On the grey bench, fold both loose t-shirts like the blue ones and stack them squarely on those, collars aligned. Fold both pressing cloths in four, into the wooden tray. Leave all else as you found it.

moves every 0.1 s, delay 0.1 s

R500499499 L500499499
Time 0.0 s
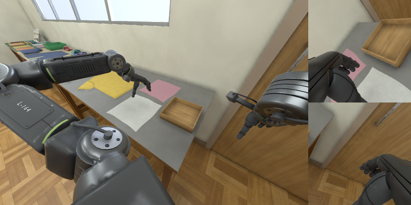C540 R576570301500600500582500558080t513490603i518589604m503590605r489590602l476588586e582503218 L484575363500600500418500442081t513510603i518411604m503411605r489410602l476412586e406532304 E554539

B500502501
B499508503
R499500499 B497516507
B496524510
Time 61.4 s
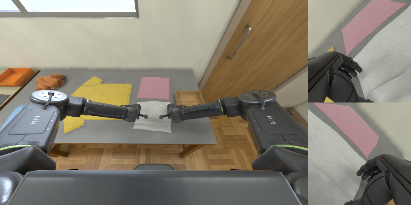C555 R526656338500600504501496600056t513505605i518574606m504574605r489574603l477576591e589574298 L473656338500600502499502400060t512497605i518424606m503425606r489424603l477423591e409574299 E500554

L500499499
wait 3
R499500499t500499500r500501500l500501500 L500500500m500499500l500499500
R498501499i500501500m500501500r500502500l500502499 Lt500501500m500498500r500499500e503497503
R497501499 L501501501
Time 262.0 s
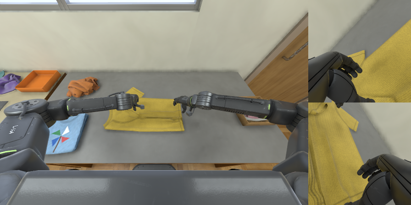C555 R539634336498600501437498577058t513505604i518574605m504576605r489576602l477577591e613563279 L470633342500600502492502400054t513493605i518426606m503427606r489426602l477425592e397574290 E500554

R512495515501482500500m500497500r500498500l500499500 L477495525501502500500t500499500i500499500l500501500e491488497
R513495517500482500500m500499500r500499500 L476495526t500494500i500502500m500502499r500502500
R513495517500483500500t500502500i500499500r500498500l500498500 L476495527501502500500t500499500i500501500m500501500
R513496517500483501500t500501500m500499500r500499500 L476496527t500499500i500501500m500501500l499498499
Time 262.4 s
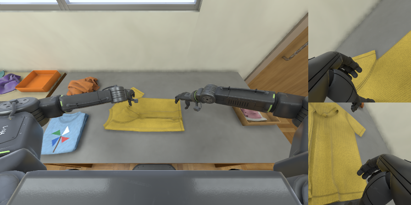C555 R543633341498600502423498564055t513506604i518573605m504574605r489574602l477575591e613559281 L463631350500600502490502401052t513492605i518425606m503429605r490427603l478429593e395571290 E500554

R513496516501484501500t500503500r500498500l500498500 L476497527501502499500t500502500i500503500
R513497516501484501500t500507500i500497500m500497500r500498500 L476497526t500501500i500499500l499497499
R512498515501485500500t500501500i500499500m499500500 L477498526501501500500t500500499r500501500l499498499
R511498514500486500500t500505500i500497500m500498500r500498500l499499500 L477498525501501500500t500494500i500501500m500502500l499498499
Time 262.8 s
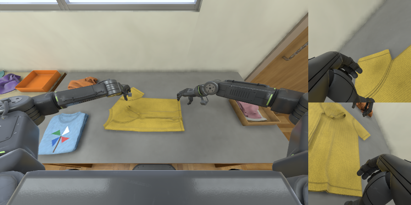C555 R548632346497600501413497549051t513509604i518572605m504573605r489572602l477573591e612559282 L456630359501600503488503401050t513491605i518428606m503429605r490429602l478430593e394569289 E500554

R511498514500487500500t500498500i500499500m500497500 L478498524t500500499i500502500m500501500l499497499
R511498513500488500500m500499500 L480498522501501500500t500501500i500504500l499498499
R510499511500490500500t500499500i500499500 L482499520l499498499
R508499510501491500500t500499500m500499500 L484499517500501500500l499498499
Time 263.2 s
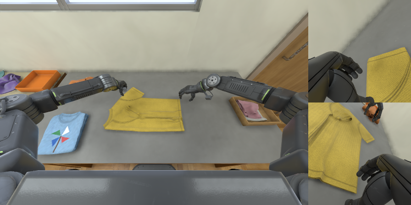C555 R552631352497600501406497533048t513510604i518570605m503571605r489571602l476572591e609563285 L448630368501600503487503401048t513490604i518429606m503430605r490429602l478431593e394568290 E500554

R506499507501494500500 L488499513l499497499
Ll499497498e503496504
Ll500497498
hold
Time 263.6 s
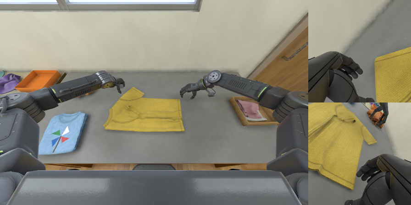C555 R554631354497600501404496527047t513510604i518569605m503570605r489570602l476572591e607564286 L444630372501600503486503401048t513491604i518430606m503430605r490429602l477431593e395567290 E500554

R500500499
hold
L500500500500501500500
R497500501500498500500 L504500503500503500500
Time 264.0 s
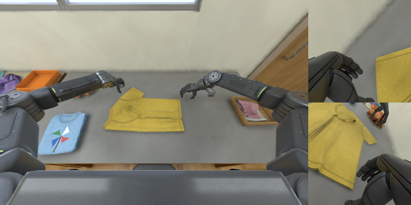C555 R554631354497600501404497527047t513510604i518569605m503570605r489570602l476572591e607564286 L444630373501600503486503401048t513491604i518430606m503430605r490429602l478431593e395567291 E500554

R494501503500497500500 L508500506500505501500
R491502505500496500500 L512501510500508501500
R489503506500496500500e486502514 L515502512499510501500
R488505507500495500500 L516504514499511500500
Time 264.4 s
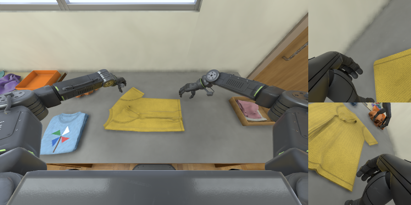C555 R552632356497600501403497524047t513510604i518569605m503570605r489570602l476572591e605565288 L447630375500600503480503402048t513491604i518430606m503430605r490429602l478431593e397567293 E500554

R487506507500494500500 L518505515499512500500
R487507507500493500500 L518507515499513500500
R487508506501493500500 L519509514499514501500
R488510504501493500500 L518510513499515501500
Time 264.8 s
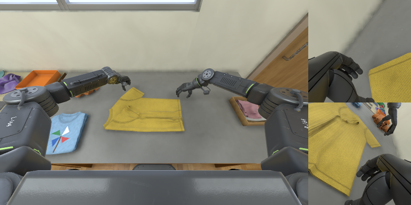C555 R548634358496600500401496517047t513510604i518569605m503570605r489570602l476572591e601566292 L453633380500600500466501406048t513491604i518430606m503430605r490429602l478431593e403567297 E500554

R489511503500494500500 L518511511499515501500
R491512502500496500500 L516512510499514500500
R491512502500497501500 L514514508499512500500
R493512501501498501500 L512515506499510500500
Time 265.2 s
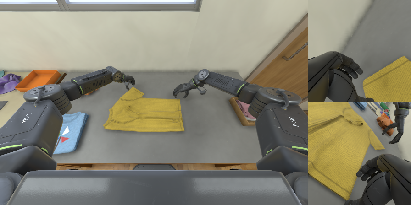C555 R544639360496600500401496510047t513510604i518569605m503570605r489570602l476572591e594570296 L459637384499600498449498414048t513491604i518430606m503430605r490429602l478431593e413571302 E500554

R494512500501498501500 L510516504500508500500
R496511499 L508515503500507500500
R497509499500499500500 L506513501501505500500
R498506499500499500500 L504508500
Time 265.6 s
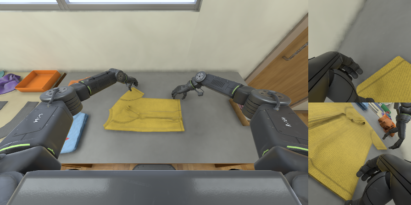C555 R543642360495600500400495508047t513510604i518569605m503570605r489570602l476572591e592572296 L462642386499600498442498418048t513491604i518430606m503430605r490429602l478431593e418574303 E500554

hold
hold
hold
hold
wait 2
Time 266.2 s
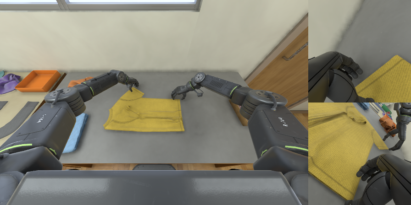C555 R542644360495600500400495507047t513510604i518569605m503570605r489570602l476572591e591573296 L462644386499600499441498419048t513491604i518430606m503430605r490429602l478431593e420576304 E500554

L500498498
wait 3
R499501499 L499500498
R499503499 L499502498
R498505498 L499504498
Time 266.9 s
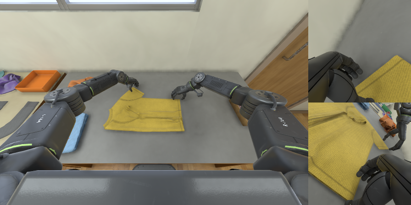C555 R542644361495600500400495507047t513510604i518569605m503570605r489570602l476572591e591573297 L462644386499600499441498419048t513491604i518430606m503430605r490429602l478431593e420576303 E500554

R498506498 L500506498
R498507498 L500506498
R498507498500500499500 L500506497
R499506498 L499506497
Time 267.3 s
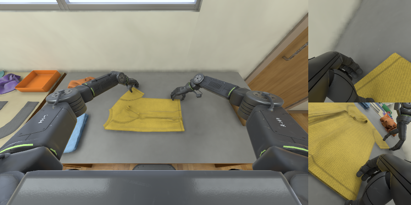C555 R542646360495600500400495507047t513510604i518569605m503570605r489570602l476572591e590574297 L462646386499600499441498419048t513491604i518430606m503430605r490429602l478431593e421577303 E500554

R498505498t500502500i500498500m500498500r500497500l500497500 L499505497t500498500i500502500m500502500r500503500l499496499
R498503499t500504500m500499500r500494500l500494500 L499503497t500496500i500501500m500501500r500506500l499501498
R497503499t500510500i500495500m500498500r500494500 L499501497t500491500i500504500m500503500r500506500l499503499
Rt501515498i500493499m500497499l500496500 L498501497t501486498i500506499m500504499r500505500l499505499
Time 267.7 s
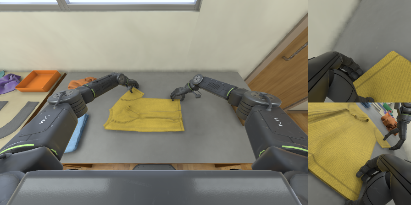C555 R541647361496600500400496508046t512509604i518567605m503569605r489566602l476567591e589575298 L462647386499600499441499419044t512488604i518432606m503431605r490434602l478433592e421578304 E500554

R496502499t501513499i500495500r500498500 L498501497t501485498i500508499m500506499
R496502499t501516497i500494499m500496499r500497500l501497500 L498501497t501486498i500508499m500506499r500504500l500504500
R496502499t501513498i500494499m500495500r500496500l501496500 L498500497501501499500t501490498i500507499m500506499r500505500l500505500
R497502499i500494499m500495500r500495500l500495500 L498500496t500493498i500507499m500505499r500506500l500505500
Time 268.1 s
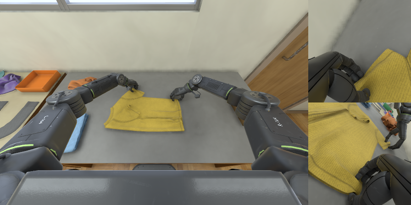C555 R540647361496600500400496507027t513523603i518561605m503565604r489563602l477564591e589575298 L462647385499600499441499419022t513473603i518439605m503438604r490438602l477437592e421578303 E500554

R497501499t500506499i500494499m500495500r500495500l500496500 L498500496t500495499i500506499m500505500r500505500l500505500
R498501499t500505499i500495500m500496500r500496500l500496500 L498499496501500500500t500496499m500504500r500504500l500504500
R498501499500500501500i500495500m500496500r500496500l500496500 L498499496t500496500i500503500m500504500r500503500l500504500
R498501499t500504499i500496500m500496500r500497500l500496500 L499499496501500499500i500503500m500503500r500503500
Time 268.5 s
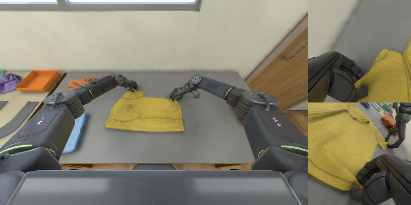C555 R539647361496600500400496507013t514532601i518555604m504559604r489557602l477559591e588576298 L461648384500600500441500420011t514468601i518446604m503443604r490444602l477443592e419578302 E500554

R497501499i500496500r500497500l500497500 L499499496t500496500i500504500m500503500r500503500l500503500
Rt500503500i500496500m500497500r500497500l500497500 L498499496501500499500t500496499i500504499m500503500r500503500l500503500e497498500
R498500499t500503500m500497500r500497500l500497500 L498499496t500496499i500504499m500503500r500503500l500504500
R498501499t500503499i500497499r500497500 L498499496501500499500t500496499i500504499m500503500r500503500
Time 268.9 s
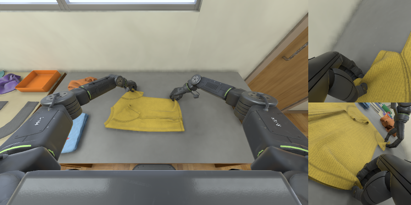C555 R538647361495600500400495507005t514535601i518551604m504555604r489553602l477554591e588576298 L460648383501600501441501420004t514464601i518449604m503447604r490448603l477447592e416577301 E500554

R497501499t500504499i500496499m500497500r500497500l500497500
R497501499501500501500t500504499 L499499496501500499500t500496499i500504500m500503500r500502500l500502500
R497500499 L498499496i500505499r500502500
Rt500504499i500497499m500498500r500498500l500499500 Lt500495499r500502500l500502500
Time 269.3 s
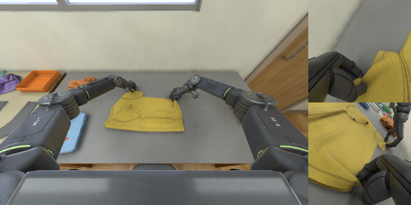C555 R537648361494600501400494507003t514535601i518549604m504552604r489550602l477552591e587576298 L460648382502600502441503420002t514464601i518449604m503449604r490450603l477449592e415577301 E500554

Rt500505499i499496500l500499500 L499499498501500499500t500494498i499506498m500503499r500502500l500502500
Ri499496499l500498500 L500499498r500502500
Rt500505498i500495499m500498499r500499500
Rt500506498m500497499r500498500l500498500 L500499499501500500500l500501500
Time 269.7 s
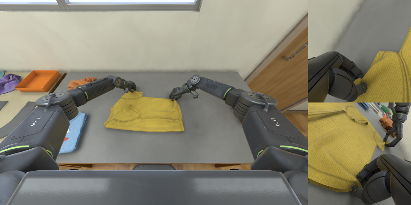C555 R537647361494600501400494507002t514536602i517549604m503552604r489548602l477550591e587576298 L459648382503600503441504420001t514464602i517449604m503451604r490453603l477451592e414577300 E500554

L500499499
Li500507498r500501500
Rt500507498i499494499
Ri499494498
Rm500497499l500499500 Lt501493497m500503499
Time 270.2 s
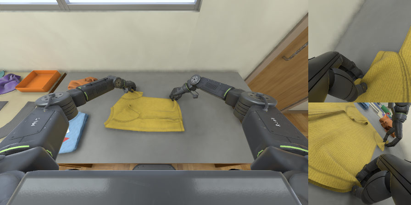C555 R537647361494600501400493507001t514536602i517549605m503551604r489546602l477548591e587576298 L459647382503600503441504420001t513464602i517449605m503451604r490454603l476452592e414577300 E500554

Rt501508497i500494498r500499500
hold
Ll500501500
Rm500497499
R499500498
R500499498 L500497498
R500497498l500499500 L500495498
R500495498e501494501 L500492498
R500493497500500501500 L500491497
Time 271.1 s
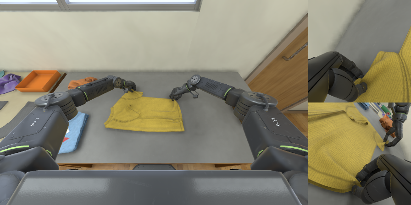C555 R537647361494600501400494507001t514536602i518549605m503550604r489546602l476547591e588576297 L459647382503600503441504420000t514464602i517449605m503452604r490454603l476453592e413577300 E500554

R500492498 L500491497
R500492498 L500492497
R500493498 L500492497
R500494498r500499500
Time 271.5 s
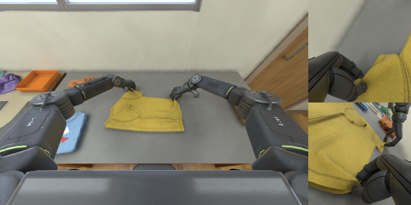C555 R537645360493600501401493507001t514536602i518549605m503550604r489546602l476547591e589574298 L459644381503600503441504420000t514464602i517449605m503452604r490454603l476453592e412575300 E500554

L500496498
hold
hold
hold
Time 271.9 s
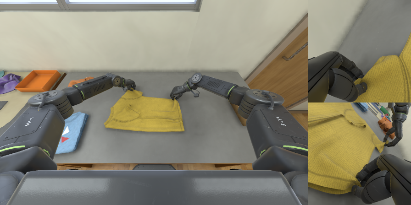C555 R537644360493600501401493507001t514536602i518549605m503550604r489545602l476547591e590573297 L459643381503600503441504420000t514464602i517449605m503452604r490454603l476453592e411575299 E500554

hold
R500498499 L500496498
R500497499 L500494498
R500496498 L500492498500499500500
R500496498 L500491497
R500495497501500500500 L500490496501499500500
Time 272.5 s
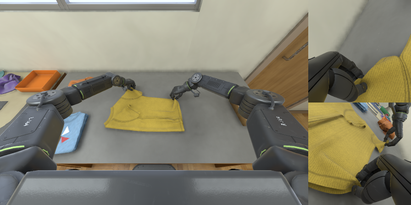C555 R537643360493600501401493507001t514536602i518549605m503550604r489545602l476547591e590573297 L459642381502600503441504419000t514464602i517449605m503452604r490454603l476453592e410574299 E500554

R500495497 L500489495501499499500
R500494496502500500500 L500488494501498499500
R499494495503500500500 L500488492501497499500
R499494495503500500500 L500488491502497500500
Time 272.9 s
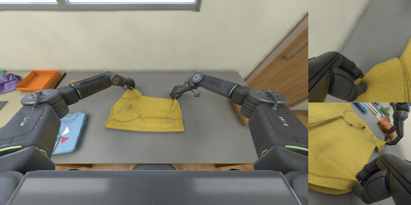C555 R537642360493600502401493507001t514536602i518549605m503550604r489545602l476547591e591572297 L459638380503600504442505419000t514464602i517449605m503452604r490454603l476453592e408572299 E500554

R500494494504500500500 L499488489502496500500
R500494494504500500500 L499488488502495499500e488490495
R500494493505500500500 L499488486502495499500e487492493
R500494492506500500500 L499488484503494499500
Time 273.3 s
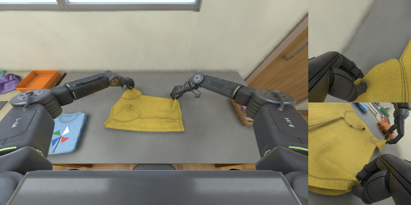C555 R537640358493600506401493507001t514536602i518549605m503550604r489545602l476547591e595571295 L459635377503600507446507416000t514464602i517449605m503452604r490454603l476453592e404570297 E500554

R500494491507500500500 L498488482503493499500
R500494490508500500500 L498489480504492499500
R500494489508500500500 L498490479504492499500
R500495488509500500500 L498491477505491499500
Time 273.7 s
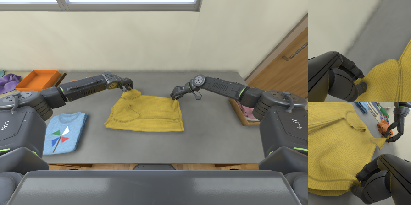C555 R537638356493599514401492507001t514536602i518549605m503550604r489545602l476547591e599569292 L458631372504599510453511413000t513463602i517449605m503452604r490454603l476453592e398569293 E500554

R500496487509500501500 L498492476505490499500
R500496487510500501500 L499493475505490499500
R500497486510500500500 L498494474505489498500
R500497486511500500500e512493490 L498496473505489498500
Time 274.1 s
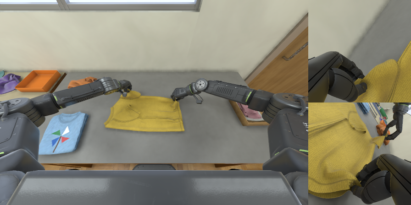C555 R537637353493596526401491506001t514536602i518549605m503550604r489545602l476547591e605568287 L458628364503599517464517408000t513463602i517449605m503452604r490454603l476453592e392572286 E500554

R500498486511500500500 L498497472506489498500
R500499486511500500500 L498499472506488499500
R500499486511500500500 L498500472506488499500
R500500486511500500500 L498502473505488499500
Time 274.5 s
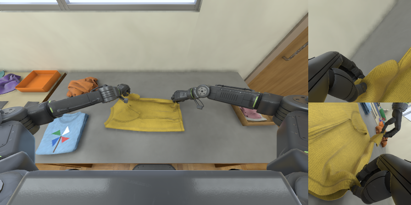C555 R537636349494593536401491505001t514536602i518549605m503550604r489545602l476547591e608566285 L457627357503597523475523406000t513463602i517449605m503452604r490454603l476453592e389575281 E500554

R500501486511500500500 L498503473505489499500e496509489
R499502486510500500500 L498505474505489499500e497509490
R499502487510499500500 L498506474505490498500
R498502487509499501500 L499506476505490498500
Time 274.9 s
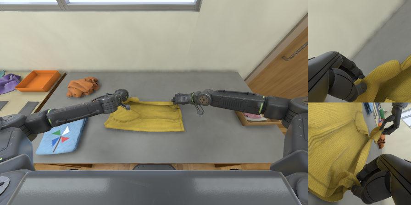C555 R537637346494588547400491504001t514536602i518549605m503550604r489545602l476547591e611564282 L456628348500596529488529405000t513463602i517449605m503452604r490454603l476453592e387578277 E500554

R498503487509499501500 L499507477505491499500
R499503488509500501500 L499509479504491499500
R499504489508500500500 L499510481504492499500
R500504491507500500500 L499511483504493499500
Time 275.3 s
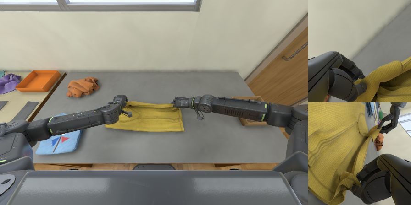C555 R537637342493582556401490502001t514536602i518549605m503550604r489545602l476547591e614568277 L455631341499594534499534406000t513463602i517449605m503452604r490454603l476453592e387582273 E500554

R500505492507500500500 L499511484503493500500
R500505493506500500500 L499511486503494500500
R500505494505500500500 L499511487502495500500
R500505495504500500500 L499511489502496500500
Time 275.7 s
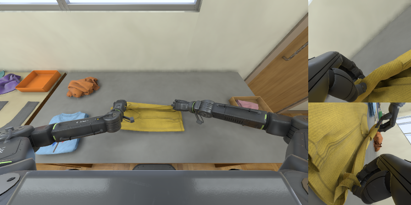C555 R536639340493577563401490501001t514536602i518549605m503550604r489545602l476547591e615575271 L455635336496592538507538408000t513463602i517449605m503452604r490454603l476453592e388587271 E500554

R500505495504500500500 L499511491502497500500
R500505496 L500511493502497500500
R500504496503500500500 L500510494
R500504497 L500510496501498500500e503504501
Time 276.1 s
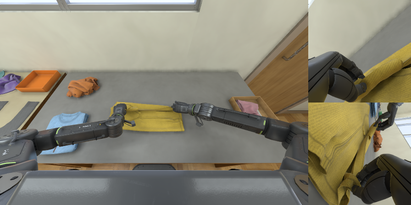C555 R536641339493575566401490501001t514536602i518549605m503550604r489545602l476547591e615578268 L455638333495592540510540409000t513463602i517449605m503452604r490454603l476453592e389589270 E500554

R500504498 L499509496
R500503498 L499508498
R500503499 L500507498
Rm500497499 L500505499
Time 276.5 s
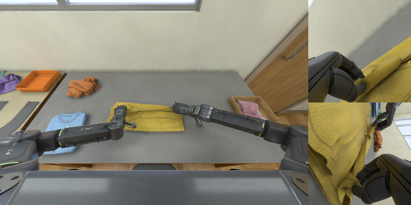C555 R537642338493574567401490501001t514536602i518549605m503550604r489545602l476547591e615580267 L454641332494591540512541409000t513463602i517449605m503452604r490454603l476453592e390590270 E500554

hold
Ri499493497
hold
hold
Ri500493498
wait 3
R500500495499500500500 L500501496496500499500
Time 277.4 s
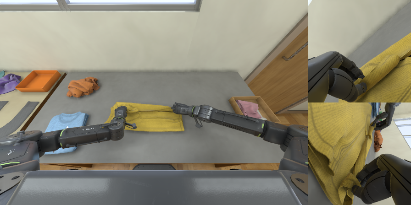C555 R537643338493574567401490501001t514536602i518549605m503550604r489545602l476547591e615580267 L454643332494591540512541409000t513463602i517449605m503452604r490454603l476453592e390591270 E500554

R500500490498500500500 L500501493493500498500
R501501487497500500500 L500501493491500498500
R501501487496500500500 L499500494490500499500
R501501489495500500500 L499500495491500499500
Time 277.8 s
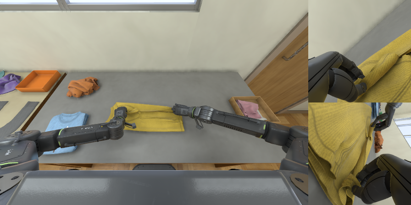C555 R537643335493576565401490501001t514536602i518549605m503550604r489545602l476547591e615580266 L455643330496594533513534407000t513463602i517449605m503452604r490454603l476453592e390590270 E500554

R500501491494500500500t500507498 L500500496492500499500i500507498
R501500493494500500500t500503499i500495499m501498500r500502500l500501500 L500499498493500499500t501497499i500505499m500501500r500499500l500498500
R500500494495500500500t499496501i500500499m500501501r500506500l500505501 L500499499494500499500t500505502i500501500m500497501r500495500l500495500
R501499496496500499500t499491502i500503500m500503501r500508500l499507500 L499499499494500499500t500510503i500497501m500495501r500493500l499493500
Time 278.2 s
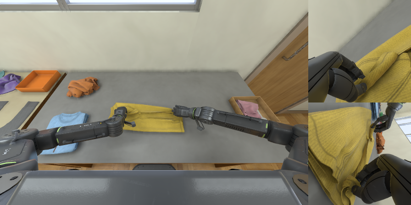C555 R537643333493580560401490502001t514535603i518549605m503550605r489546602l476547591e616578267 L455643329497597525513525404001t513464602i518450605m503451605r490454603l476452592e389589270 E500554

Rt499491502m500502500r500506500l500506500 L499499499494500499500t500510502l500495500
R500499498498501499500t499489501i500506500m500505500r500506500l500507500 L499500499493500499500t500510501i500494500m500495500r500494500l501494500
R500499498498501500500t500496500i500503500m500502500r500502500l501503500 L500500499493500499500t500504500i500499500m500499500r500498500l501498500
R500499498498501500500t500495500i500505500m500505500r500505500l501505500 L500499498493500499500t500505500i500496500m500496500r500495500l501494500
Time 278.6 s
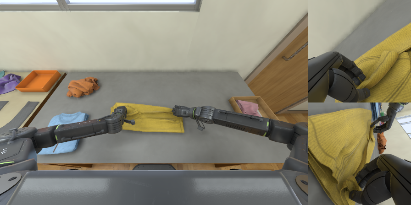C555 R537643332494581558400491503016t512525605i518553605m503553605r489554602l476555592e616576268 L454644329498598517513517402017t513475604i518446605m503446605r490446603l477445592e389587271 E500554

R500499499498500500500t500499500i500502500m500502500r500503500l501502500 L500499497493500499500t500502500i500498500m500498500r500498500l500497500
R500499499498500499500t500495500i500505500m500505500r500506500l500506500 L499499493492501499500t500504500i500495500m500495500r500495500l500495499
R500499499498500499500t500498500i500502500m500502500r500502500l500503500 L498499489492501499500t500502500i500498500m500498500r500498500l500498499
R501499498497500499500t500494500i500505500m500506500r500505500l500506500 L498499485491502499500t500504500i500496500m500496500r500496499l500496500
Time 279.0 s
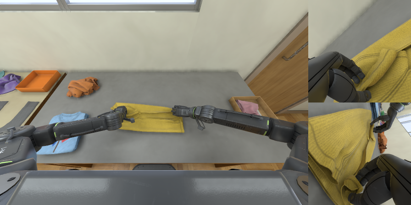C555 R537643332495583555400492503025t512520604i518558605m503558605r489559602l477561592e616575268 L454643327499600508512508401025t513479604i518442606m503442605r490441603l477440591e388586272 E500554

R501498497497501500500t500498500i500502500m500502500r500502500l500502500 L498499482491502499500t500502500i500498500m500498500r500498499l500498500
R502497497494502500500t500495500i500505500m500505500r500505500l500504500e500489507 L498499482492503499500t500504500i500497500m500497500r500497500l500497500e493491498
R502495496491503501500t500498500i500502500m500502500r500502500l500501500 L498498483494503499500
R503492496488504501500t500496500i500504500m500504500r500504500l500504500 L497494485497504499500t500504500i500497500m500497500r500497500l500497500
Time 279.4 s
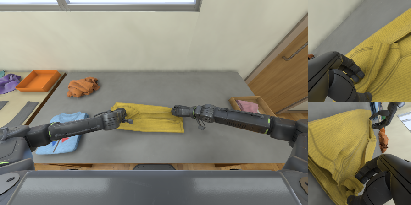C555 R538643331495585552400492505032t512517604i518562605m503562605r489563602l477564592e616574269 L454643322500600500510500401031t512482604i518439606m503439605r490439602l477437592e387584271 E500554

R505489495486504501500i500502500m500502500r500502500l500502500 L497490487499505500500t500502500
R506486494486505501500t500496500i500503500m500503500r500503500l500504500 L496485489501506500500t500503500i500497500m500497500r500497500l500497500
R507485493486505501500l500502500 L495482490502507500500
R507485493486506501500t500497500i500503500m500503500r500503500l500503500 L495482493502507500500t500503500i500498500m500498500r500498500l500498500
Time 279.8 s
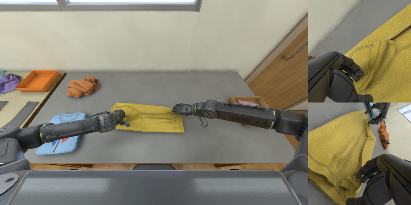C555 R540640329496592538401491511039t512513604i518565605m503565605r489566602l477568592e617568272 L453640318500600498504498400037t512485604i518436606m503436605r490436602l477434592e384581269 E500554

R507486494487506501500 L494484496501507500500i500498500m500498500r500498500l500498500
R508488494490507501500 L494486498501508500500
R509489495492509502500 L493487499500508500500
R510489495494510502500 L492488500500509500500r500499500l500499500
